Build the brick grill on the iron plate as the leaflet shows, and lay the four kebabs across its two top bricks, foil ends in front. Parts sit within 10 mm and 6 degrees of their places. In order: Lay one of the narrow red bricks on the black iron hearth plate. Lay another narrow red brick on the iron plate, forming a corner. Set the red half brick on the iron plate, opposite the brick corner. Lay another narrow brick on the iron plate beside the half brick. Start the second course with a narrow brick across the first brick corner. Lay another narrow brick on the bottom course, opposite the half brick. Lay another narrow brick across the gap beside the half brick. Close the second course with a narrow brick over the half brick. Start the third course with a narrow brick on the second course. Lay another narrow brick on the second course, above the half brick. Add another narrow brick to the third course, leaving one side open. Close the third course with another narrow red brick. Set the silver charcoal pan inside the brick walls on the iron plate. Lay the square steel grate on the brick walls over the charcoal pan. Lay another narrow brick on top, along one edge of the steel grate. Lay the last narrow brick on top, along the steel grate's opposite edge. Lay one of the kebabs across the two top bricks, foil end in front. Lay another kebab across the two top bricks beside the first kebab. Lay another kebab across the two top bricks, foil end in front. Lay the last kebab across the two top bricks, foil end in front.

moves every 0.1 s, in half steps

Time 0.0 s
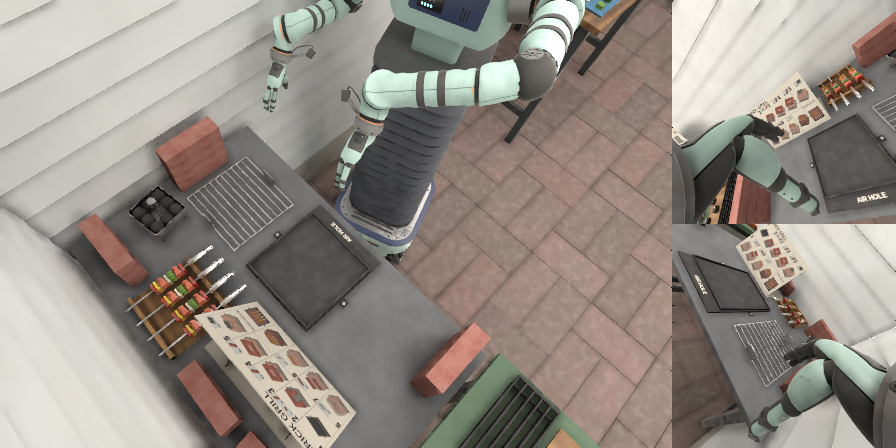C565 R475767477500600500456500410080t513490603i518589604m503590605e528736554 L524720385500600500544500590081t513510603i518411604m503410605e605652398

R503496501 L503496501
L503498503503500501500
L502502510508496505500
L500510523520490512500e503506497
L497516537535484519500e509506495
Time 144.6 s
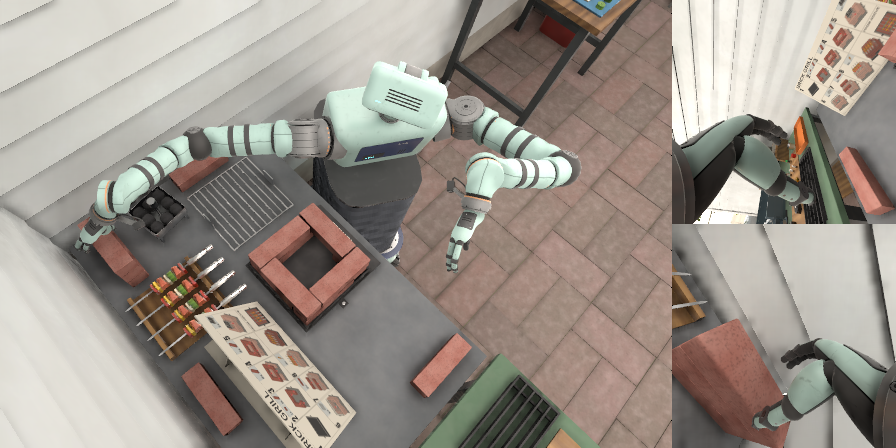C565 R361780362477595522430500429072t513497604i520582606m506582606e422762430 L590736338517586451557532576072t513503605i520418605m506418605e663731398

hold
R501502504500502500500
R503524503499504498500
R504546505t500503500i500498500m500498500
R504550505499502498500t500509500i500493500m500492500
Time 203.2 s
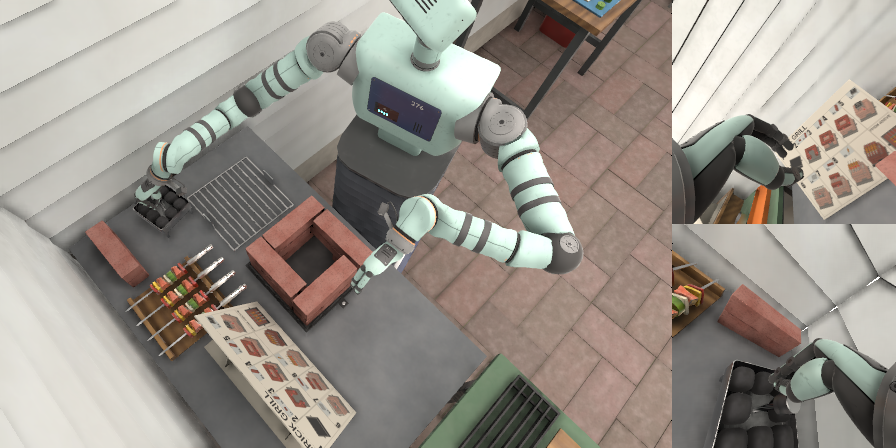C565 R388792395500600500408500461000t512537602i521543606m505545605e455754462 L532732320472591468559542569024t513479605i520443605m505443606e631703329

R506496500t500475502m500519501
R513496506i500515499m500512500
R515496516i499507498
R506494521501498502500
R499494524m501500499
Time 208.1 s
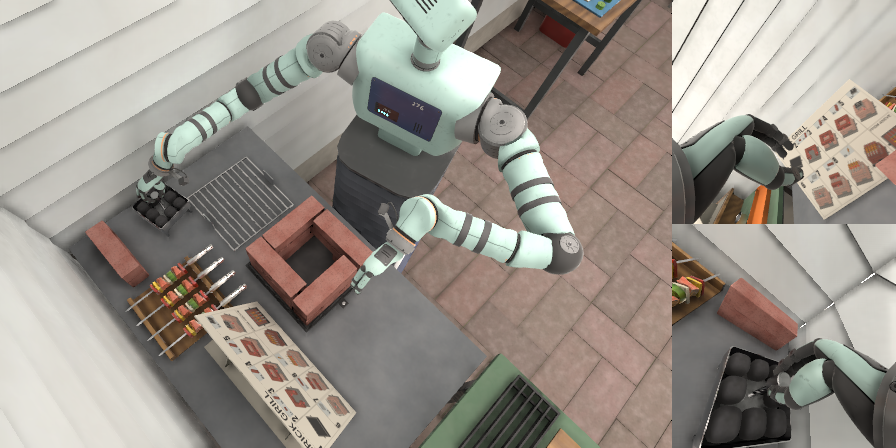C565 R388792401500600500409500458014t513528604i520554605m505557604e456754469 L532732320472591468559542569024t513479605i520443605m505443606e631703329

Rt504533482
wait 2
Rt501518493i499491497m500492497
Rt501500500i500499500m500499500
Rt500499500i500501500m500501500
Rt500499500i499502500m500501500
Rt500499500i499502500m500502500
R503498501t500498500i500503500m500503500
Rt500492500i500505500m500506500
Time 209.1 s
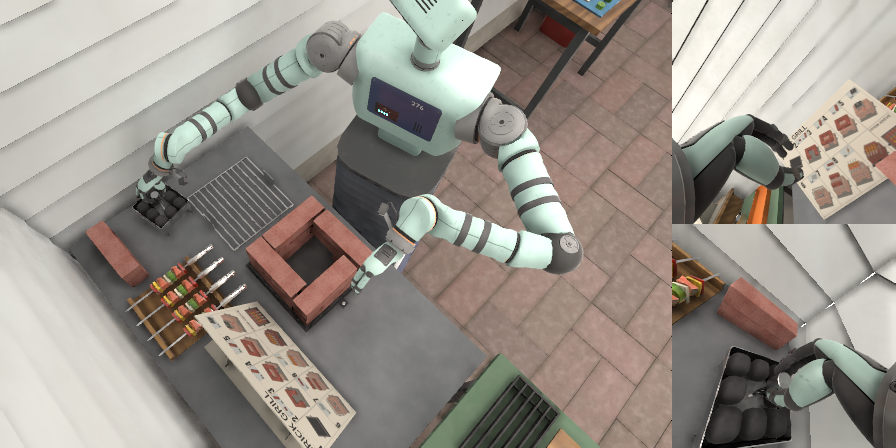C565 R388792402500600500409500458022t513524604i520557605m505561605e456754469 L532732320472591468559542569024t513479605i520443605m505443606e631703329

Rm500504500
Rt500495500i500502500m500501500
Rm500498500
Rm500497500
R500496504
R498496505t500505500i500495500m500496500
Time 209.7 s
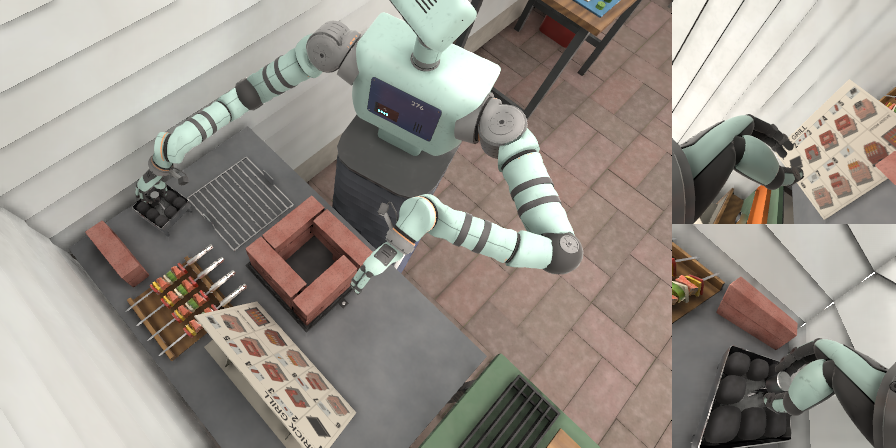C565 R388792402500600500409500458029t513518604i520560605m505561605e456754469 L532732320472591468559542569024t513479605i520443605m505443606e631703329

Rm500496500
Ri500495500m500496500
Rt500504500i500495500m500496500
Rt500504500i500500499m500496500
Ri500501500m500496500
Rt500506498i499495499m500498499
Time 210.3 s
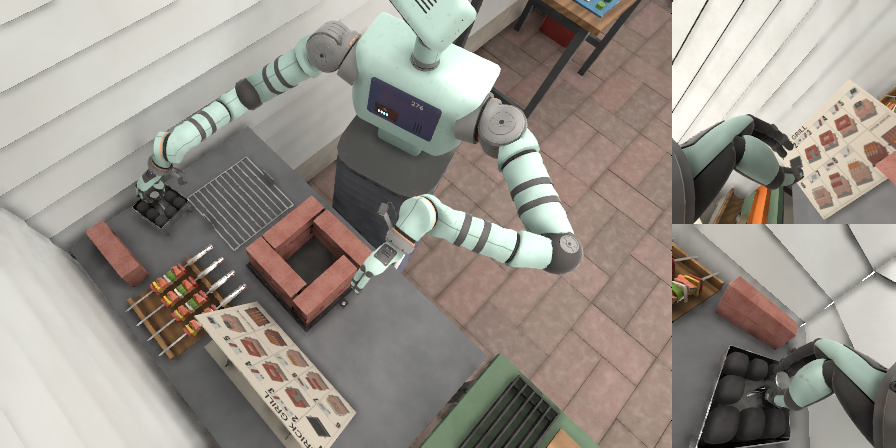C565 R388792402500600500409500458020t513524605i520557605m505556605e456754469 L532732320472591468559542569024t513479605i520443605m505443606e631703329

Rt501519493i498488497m500492496
Rt502525490i498485496m500488495
hold
Rt503524490i498485495
Rt503525489m499488495
hold
Rt503526489m499487495
Rt503526488i497484494m500487494
R503490501t504527488
R503482501t504528487m500486494e493492503
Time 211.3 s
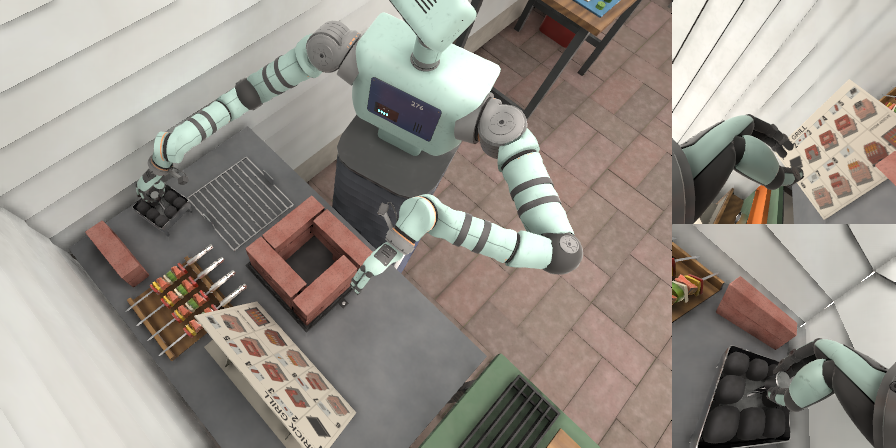C565 R388792402501600500409500458016t513526604i520555605m505555605e456754470 L532732320472591468559542569024t513479605i520443605m505443606e631703329

R504464500t504530485i498482493m500485493e491488504
R510444498t504533483i498481492m500484492
R527432492500494500500
R547434484500484500500
R564440477500478500500i495482493
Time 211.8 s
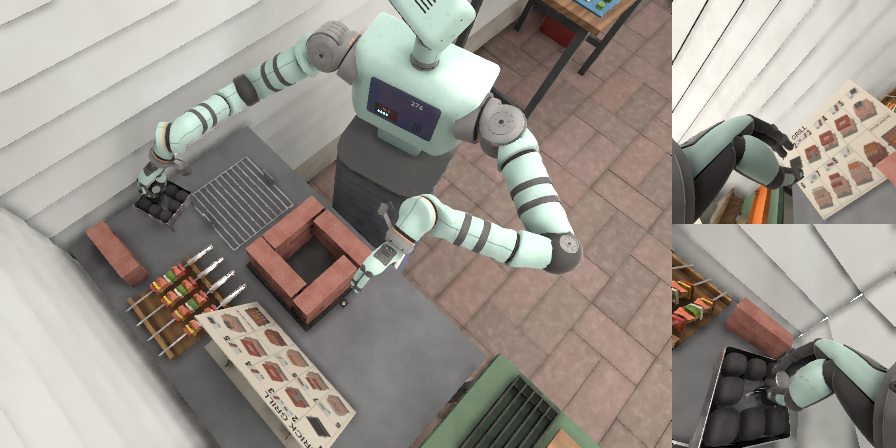C565 R395778399500600500413500451015t512526604i522553605m506555605e454752472 L532732320472591468559542569024t513479605i520443605m505443606e631703329

R575442473500474500500
R581444471500472500500
R583446470500472500500
R584448468500472500500
R584448468499472498500t506533483
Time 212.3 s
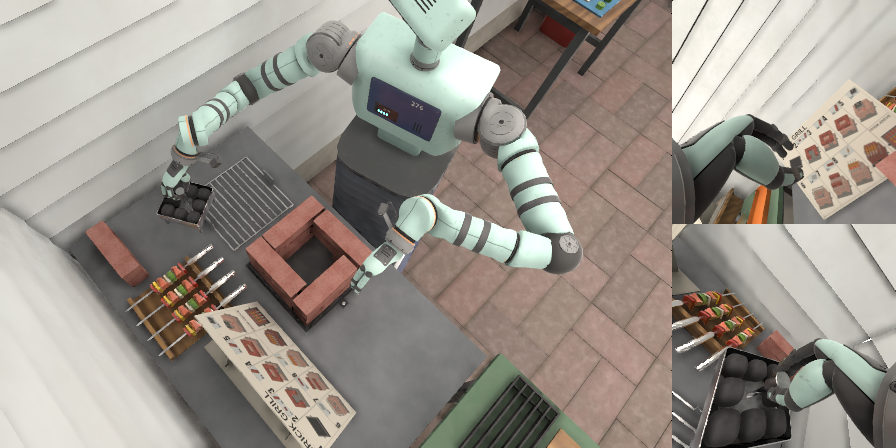C565 R416766391499600500428500430016t512526604i519554605m506555605e454752472 L532732320472591468559542569024t513479605i520443605m505443606e631703329

R585448469499470498500
R585448469500470500500
R587448469500472500500
R587454469499472498500
R588460468499470498500e494490464
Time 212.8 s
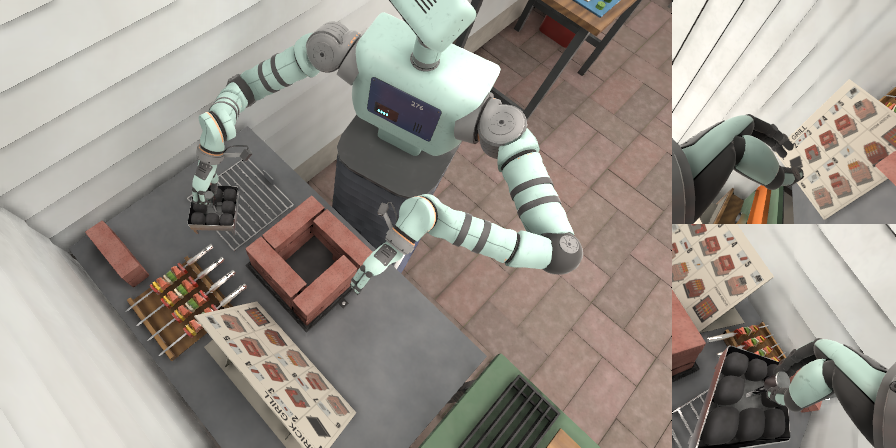C565 R439754383500600500450500414016t513526604i519554605m506555605e451749467 L532732320472591468559542569024t513479605i520443605m505443606e631703329

R590464467499468498500e497494458
R591472465500468500500
R593480464500468500500
R596484465499468498500e507502450
R596490465499468498500e514508447
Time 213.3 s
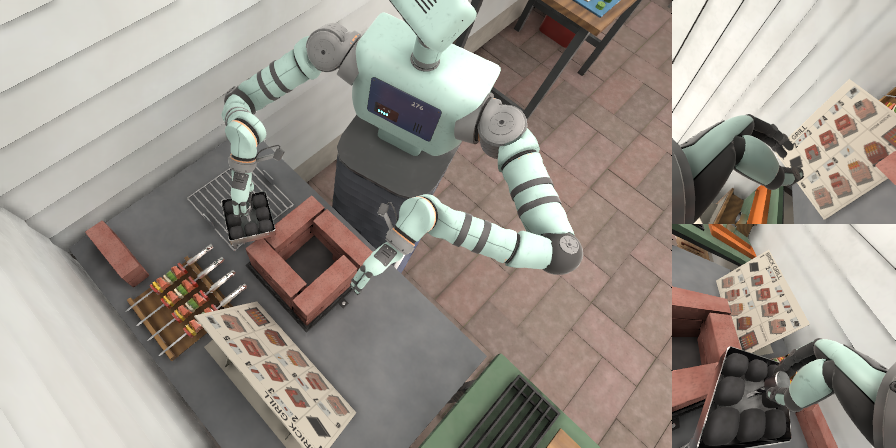C565 R464750373500600500477500403016t513526604i519554605m506555605e452748455 L532732320472591468559542569024t513479605i520443605m505443606e631703329

R594492466500468500500e517506444
R594492466500468500500
R594494466499468498500
R592494467499468498500e527506442
R589494470500470500500e531506443
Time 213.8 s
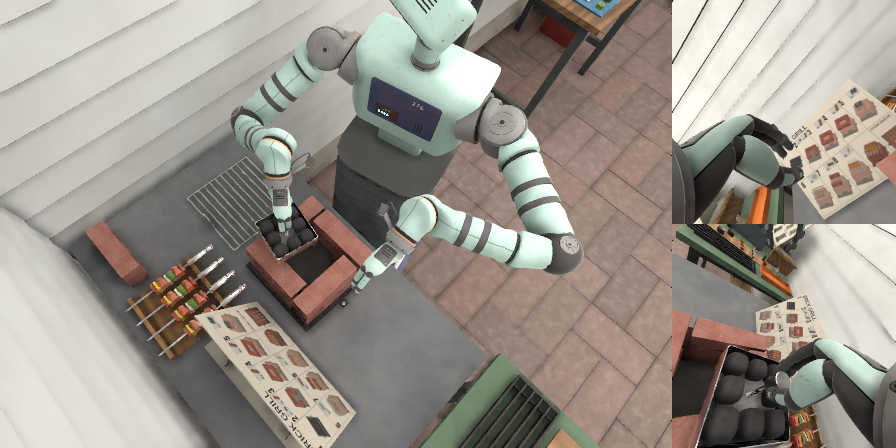C565 R489750363499600500508500400016t513526604i519554605m506555605e457749440 L532732320472591468559542569024t513479605i520443605m505443606e631703329

R580492473500472500500e529504448
R564492477499478498500
R547494484499484498500
R528494494499490498500
R511494500
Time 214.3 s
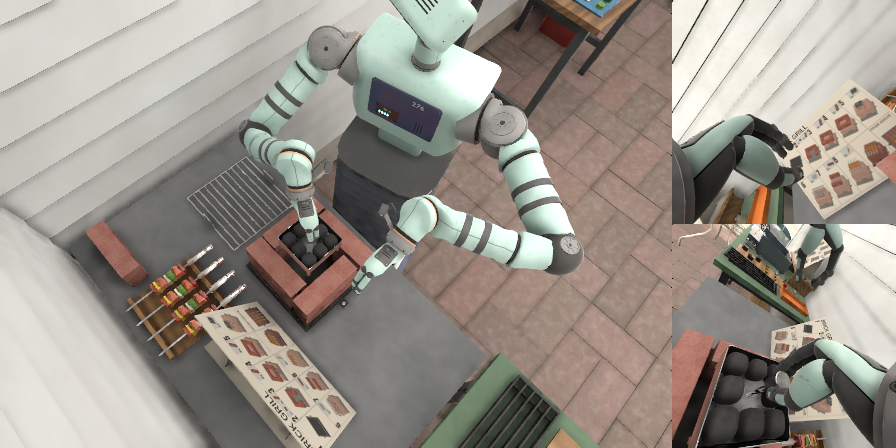C565 R503750358500600500523500403016t513526604i519554605m506555605e463749430 L532732319472591468559542569024t513479605i520443605m505443606e631703329

hold
hold
hold
hold
hold
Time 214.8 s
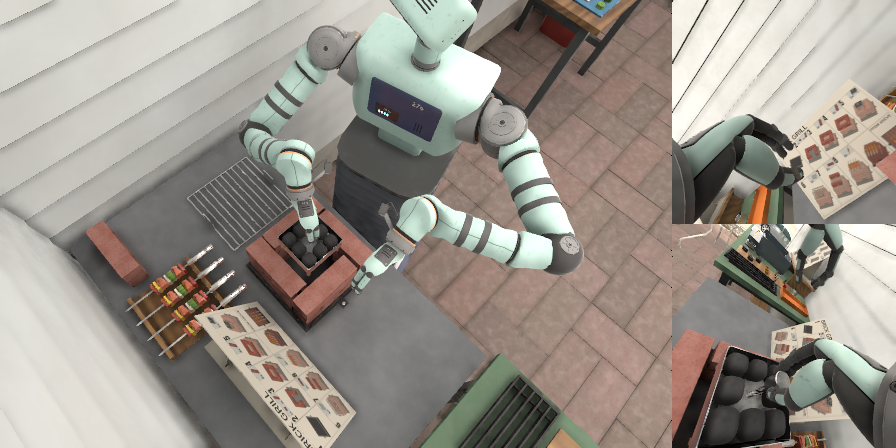C565 R503750358500600500523500403016t513526604i519554605m506555605e464749430 L532732320472591468559542569024t513479605i520443605m505443606e631703329

R500494504
hold
hold
hold
R500516506496500501500
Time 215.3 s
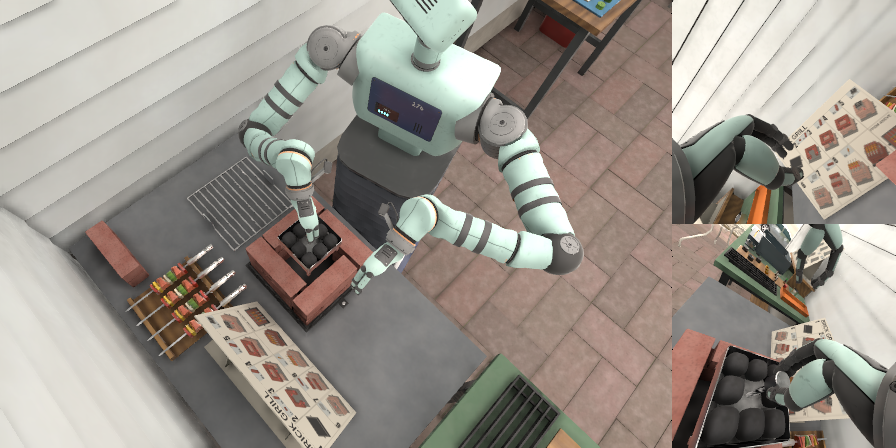C565 R502751359500600500523500403016t513526604i519554605m506555605e463749430 L532732320472591468559542569024t513479605i520443605m505443606e631703329

R501540508494500502500
R501548508
R500550504e526540529
R501552502
R503552501
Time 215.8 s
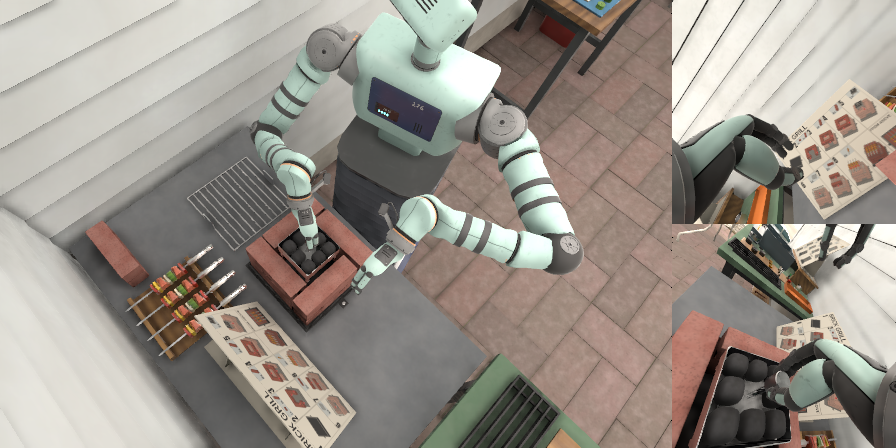C565 R502766359500600498523498403016t513526604i519554605m506555605e470760439 L532732320472591468559542569024t513479605i520443605m505443606e631703329

R501550504
R500550504
R501550504
R501550504
R501548502
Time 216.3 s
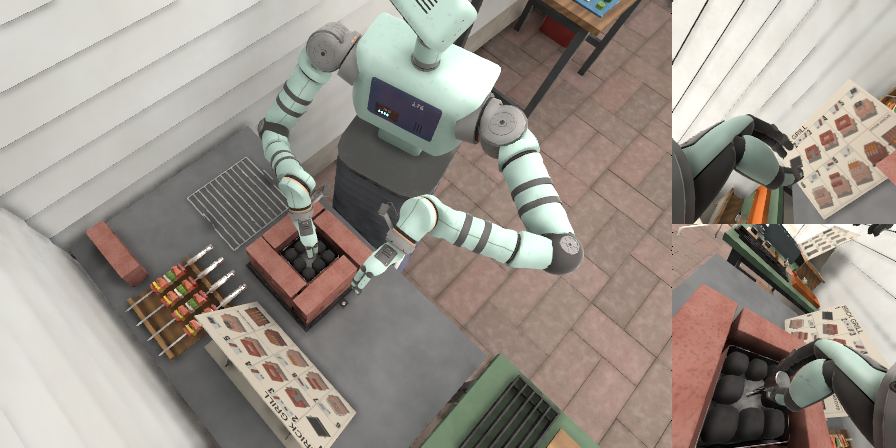C565 R502782359499600498523498403016t513526604i519555605m506555605e474766446 L532732320472591468559542569024t513479605i520443605m505443606e631703329

R501542502t506533483m498483491
R501530502
R501518502
R501506504m501485493
hold
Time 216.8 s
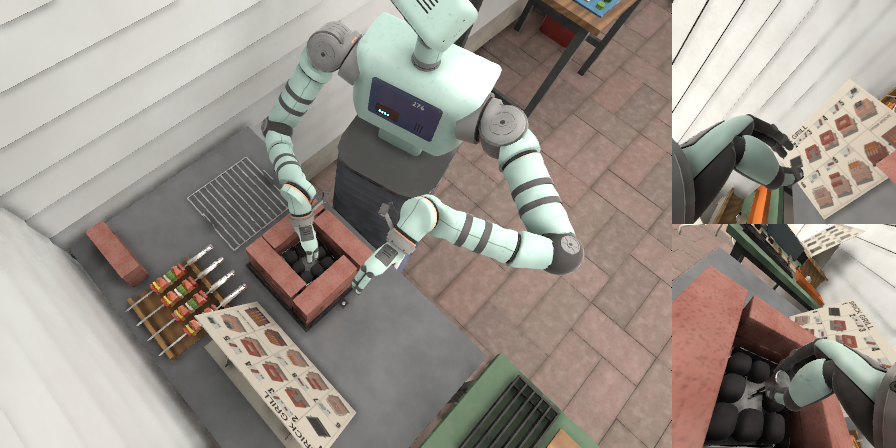C565 R503789359499600498524498403015t515526604i519555606m503554604e476768449 L532732320472591468559542569024t513479605i520443605m505443606e631703329

R497498503t503532484i498480492
hold
hold
R499492503
R499488503500498500500
R503488503500488500500
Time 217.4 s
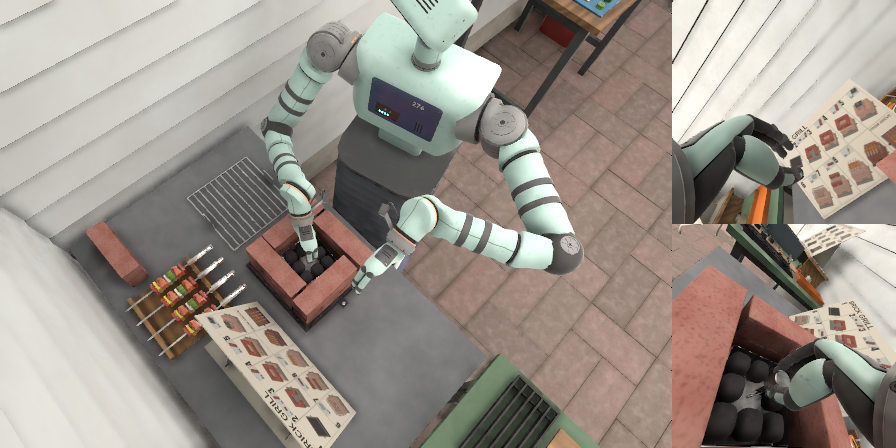C565 R502789359499600498524498403015t515527604i520555606m504554605e475768449 L532732320472591468559542569024t513479605i520443605m505443606e631703329

R507490502500478500500
R505496502499484498500t501532484
R501504504e505504502
R501502502
hold
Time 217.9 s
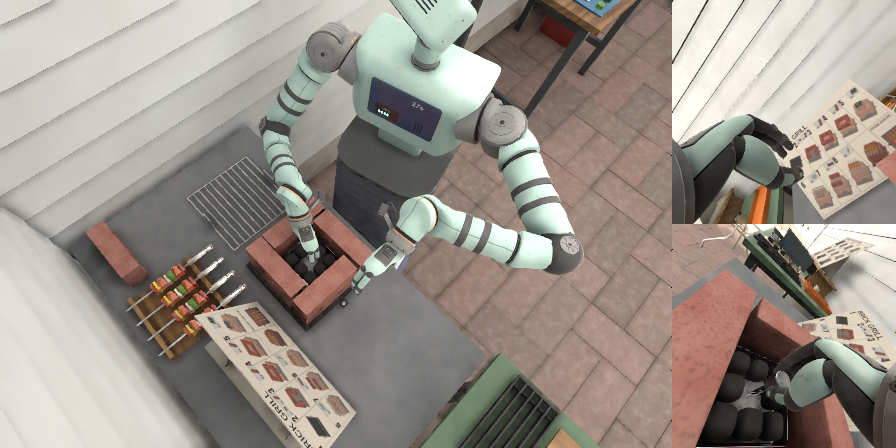C565 R503790360500600498534498406015t514527604i520555606m504554605e475768449 L532732320472591468559542569024t513479605i520443605m505443606e631703329

hold
hold
R501496502t500517494i499490497m500492497
Rt499500500i500499500m500499500
R501492504t500499500i500501500m500501500
Rt500499500i499502500m500502500
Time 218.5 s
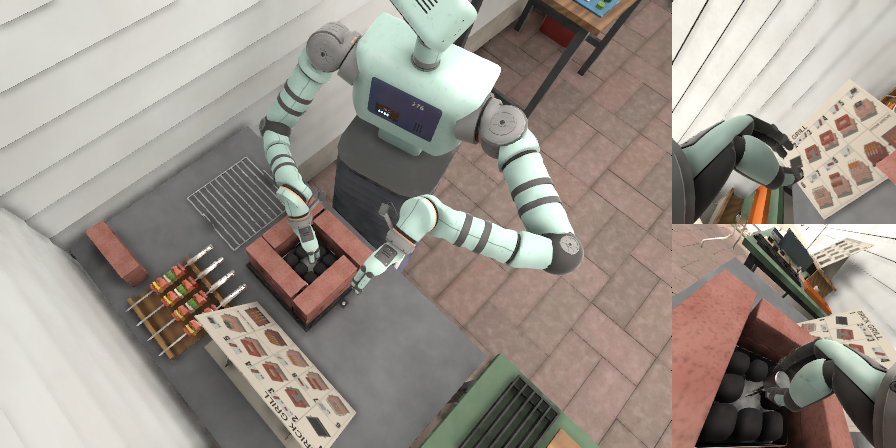C565 R503790359500600498534498406018t514524605i521556606m504555605e475768449 L532732320472591468559542569024t513479605i520443605m505443606e631703329

R501490502t500499500i499502500m500502500
R501486502t500498500i500503500m500502500
R501466502t500491500i500507500m500508500
R500446500t500497500i500500499m501502500
R498434494499508498500t500499500m501499500
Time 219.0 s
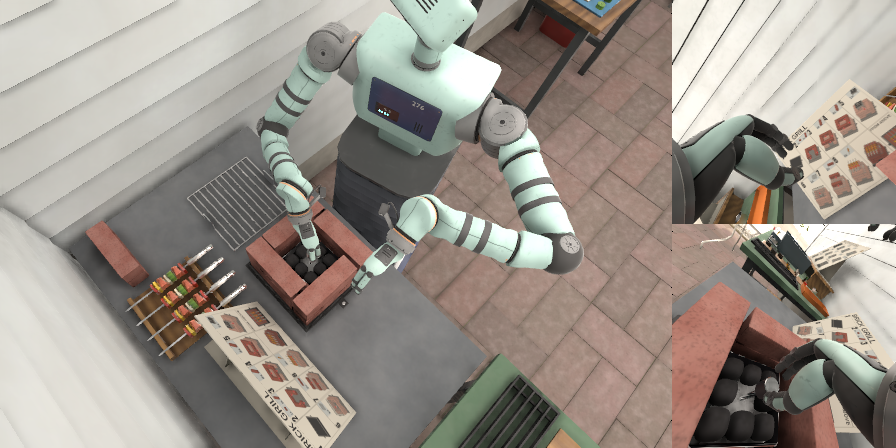C565 R503782359500600497534498406030t513519605i520561606m504562605e472765446 L532732320472591468559542569024t513479605i520443605m505443606e631703329

R494430490497520493500t499503500m501496500
R490444487495534487500i500498500
R489462483494546483500e522510489
R490470480493550481500
R489472478491552482500
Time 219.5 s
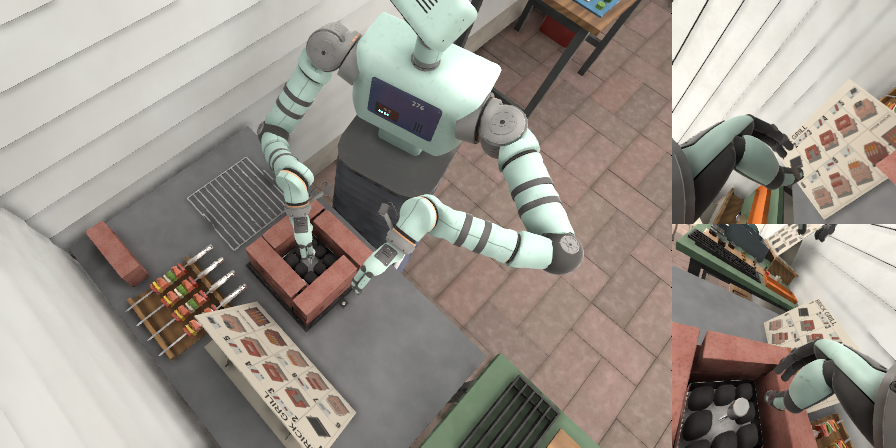C565 R501769354511599491500491400023t513521605i520557605m505558605e475765441 L532732320472591468559542569024t513479605i520443605m505443606e631703329

R489472476490552480500
R489472476490550480500
R489474478493550481500
R491476482494548483500e527504477
R493480488494536490500e504494483
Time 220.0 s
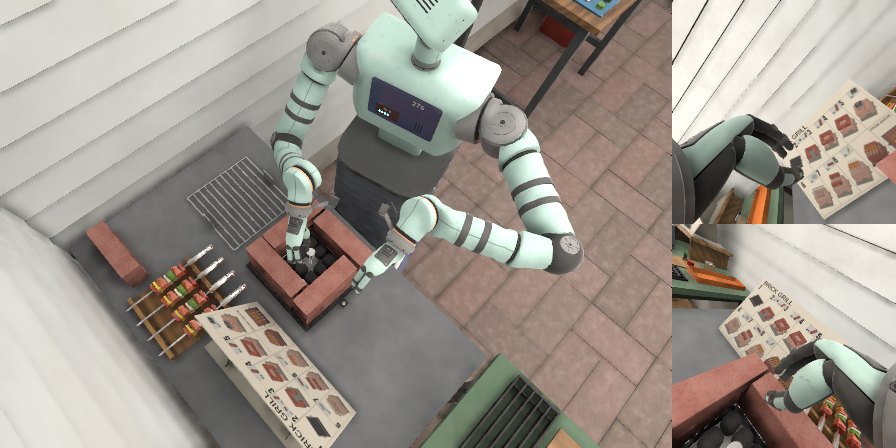C565 R498763347521595476452489413023t513521605i520557605m505558605e484767436 L532732320472591468559542569024t513479605i520443605m505443606e631703329

R496486491495522493500e500494489
R497492497499510496500
hold
hold
R501498502498500501500
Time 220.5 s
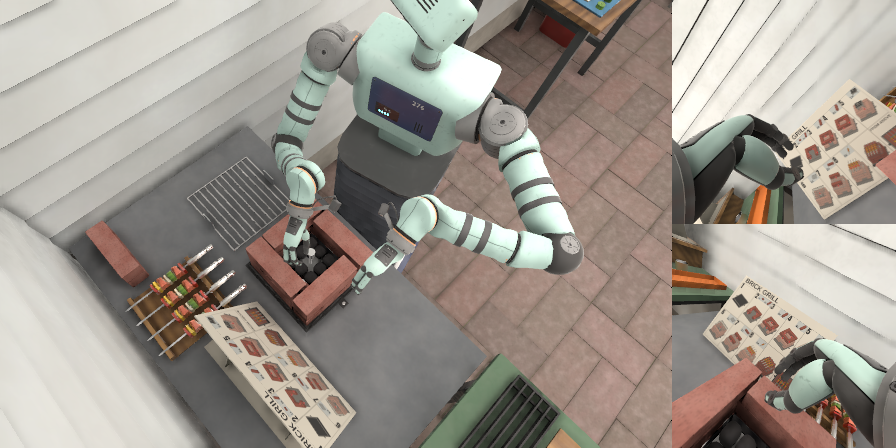C565 R497761346522594472443489419023t513521605i520557605m505558605e484767434 L532732320472591468559542569024t513479605i520443605m505443606e631703329

B500500495
B499500487
B499500478
R500496504 B499500469
B498499460
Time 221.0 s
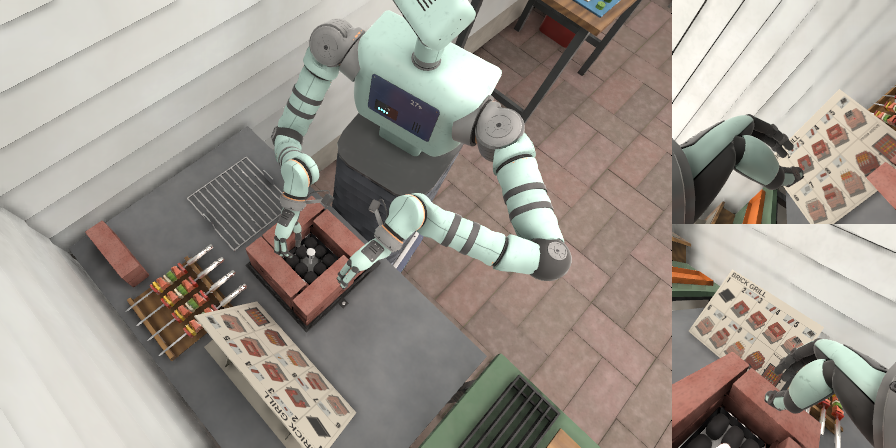C565 R490761352519594470436489424023t513521605i520557605m505558605e484767441 L523732323470591471564542564024t513479605i520443605m505443606e623703326

B498499452
B498500445
B497500439
B497499434
B497499429
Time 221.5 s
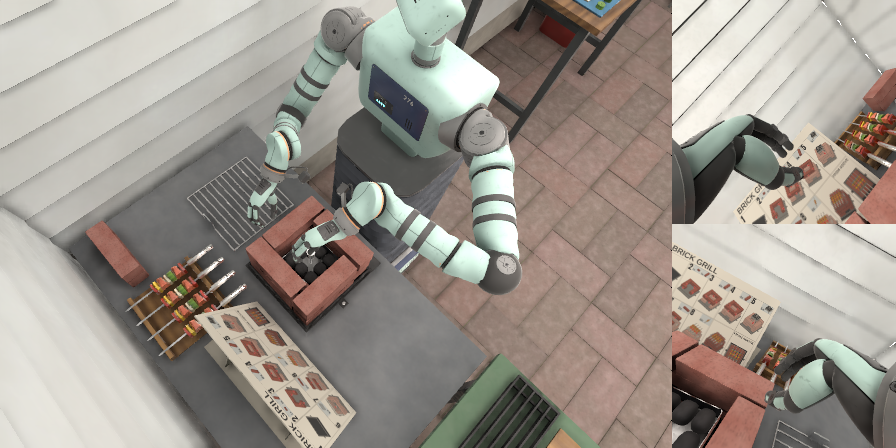C565 R472761374512593467421489440023t513521605i520557605m505558605e486767460 L497732338464591478577542547024t513479605i520443605m505443606e597703318

B496499425
B496499423
B497499421
B497500420
B496500421
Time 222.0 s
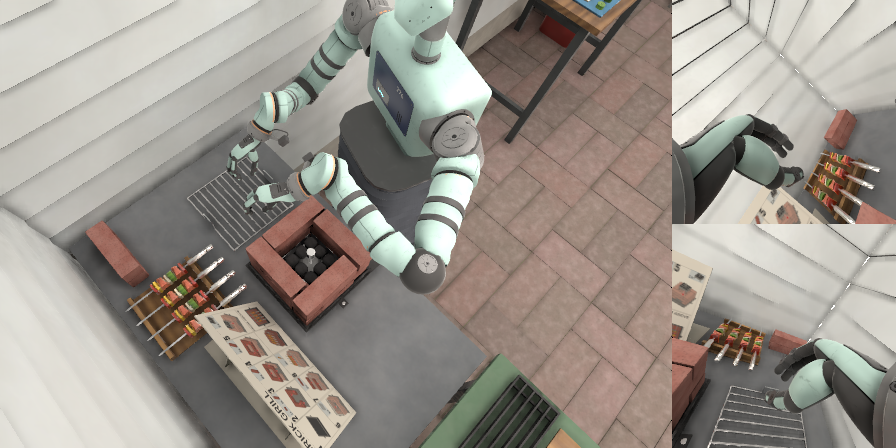C565 R456761408502593464406489467023t513521605i520557605m505558605e495767486 L469732367459591490588542522024t513479605i520443605m505443606e559703317

B496499423
B497499425
B497500429
B497500434
B497499440
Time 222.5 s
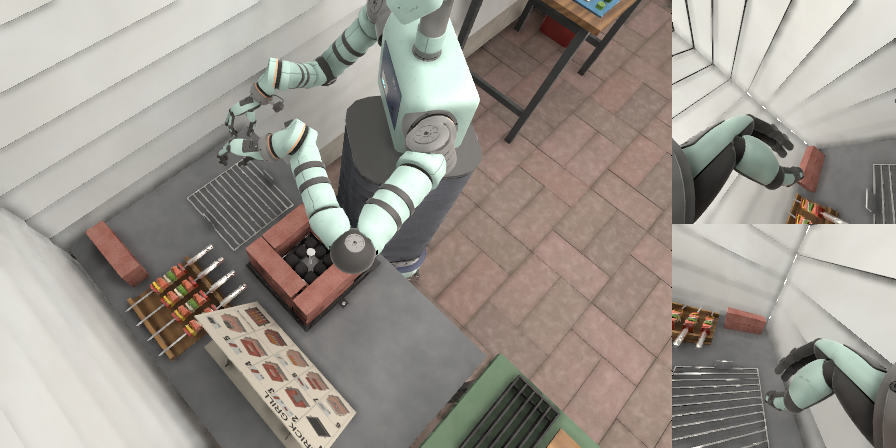C565 R452761441492593465401489493023t513521605i520557605m505558605e511767506 L454732398458591502591542497024t513479605i520443605m505443606e526702326

B497499447
B498499454
B499500461
B499500470
B499500479
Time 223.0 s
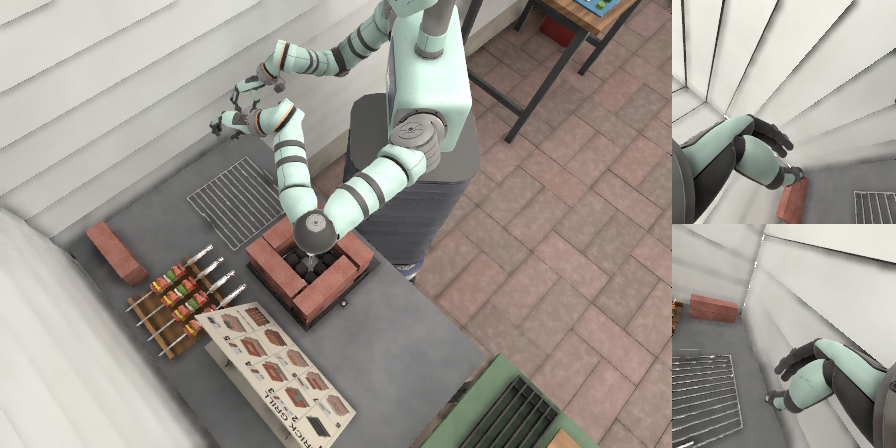C565 R453761460487593467401489509023t513521605i520557605m505558605e523767516 L448732418459591508589542484024t513479605i520443605m505443606e507703337

B499500488
hold
hold
L501498502
hold
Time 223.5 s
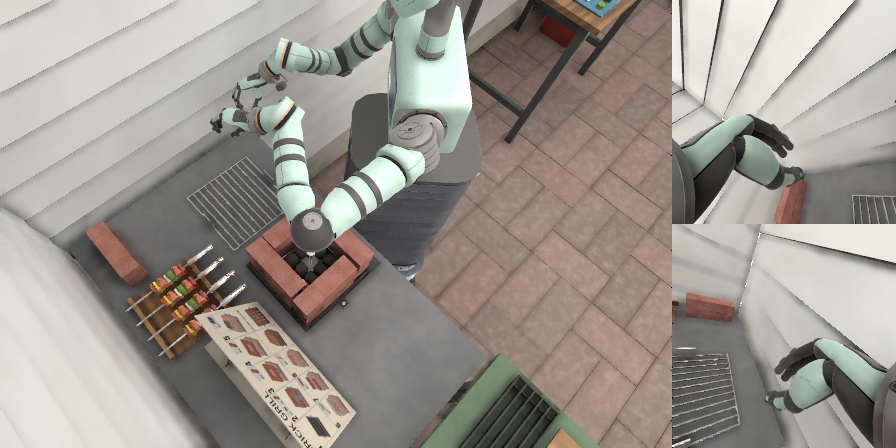C565 R453761462486593467401489510023t513521605i520557605m505558605e524767517 L448732419459591509589542482024t513479605i520443605m505443606e505703338

hold
hold
R509516490504490500500 L495520493506494493500
R515536477511478500500 L485546484512486487500
R519554465515468501500 L475568475517480483500
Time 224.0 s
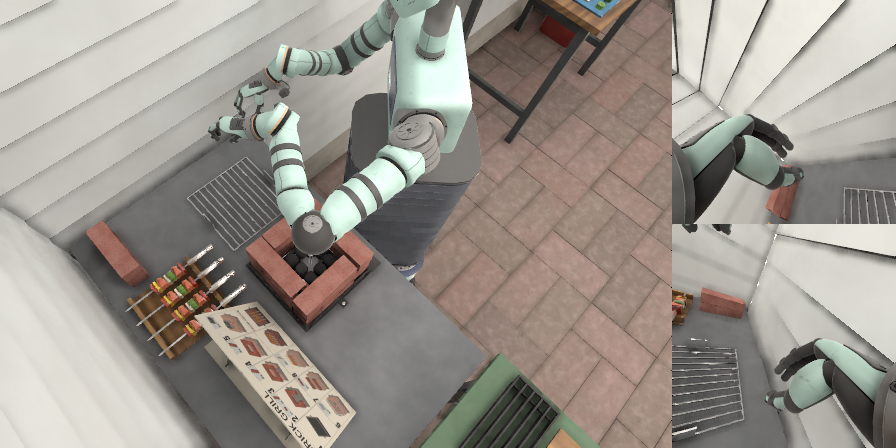C565 R455767458489595471401488498023t513521605i520557605m505558605e525767519 L446739417464593512593537491024t513479605i520443605m505443606e505706338

R519568456517460500500 L469582469520476479500
R522576453517456500500 L466588468521474477500
R524576452517456500500 L468590467523472476500e504540505
R524576452520456501500 L468590467523472476500e504536505
R526576451520456501500 L468588467524474478500e502540510
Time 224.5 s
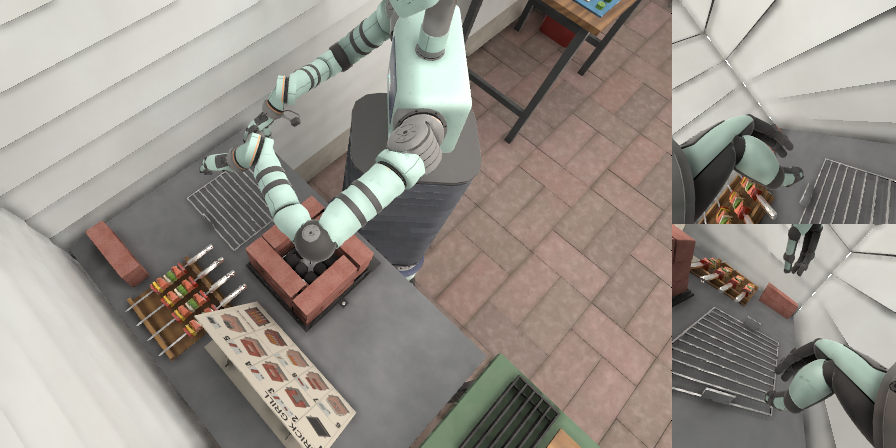C565 R461789445498599487410492457023t513521605i520557605m505558605e524766521 L436765408481595526597513521024t513479605i520443605m505443606e507717338

R527574453519456499500 L467588465522474479500e501540513
R523568455517458500500 L468590467521472477500
R519554465513468499500 L468590467523472476500
R513536478508478499500 L470590467523474476500
R508514488 L470588467521474477500
